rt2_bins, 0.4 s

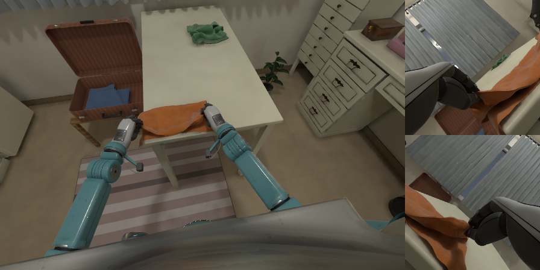R 550 -96 837, 67 16 -72, 70 17 69, 0, tips 14 45 122, 21 56 125, 4 53 123. L 542 166 836, 67 -19 -72, -69 20 -69, 0, tips 16 -44 123, 22 -55 125, 5 -52 123. Base. Head -10 58. Camera 126 -12 1376, 52 -9 -85, -17 -99 0

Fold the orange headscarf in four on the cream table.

0 126 127 123 128 128 128 255 128 128 128 128 128 128 128 128 128 125 128 123 128 128 128 255 128 128 128 128 128 128 128 128 128 128 128 128 128 128
